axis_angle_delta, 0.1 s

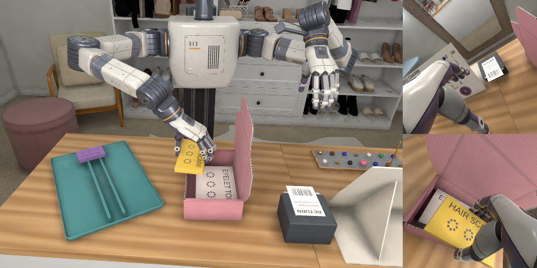R 585 -70 134, 0 -1 -100, 19 98 -1, 75, tips 15 1 125, 21 91 125, 4 91 125, -13 91 121, -28 89 109. L 560 260 305, 0 0 -100, -100 0 0, 96, tips 15 12 123, 21 -106 124, 4 -106 125, -13 -107 122, -28 -104 102. Base. Camera 1300 -114 629, -86 8 -51, 8 100 2

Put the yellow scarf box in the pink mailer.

right position: 1.1 5.2 -1.1; rotation: 0.09 0.00 1.00 5.5; gripper: 6.0; thumb: 0.0 1.4 0.0; index: 0.0 -0.8 0.0; middle: 0.0 -0.3 0.0; ring: 0.0 -0.3 0.0
left position: 0.0 0.0 0.0; rotation: -0.98 -0.15 -0.09 0.1
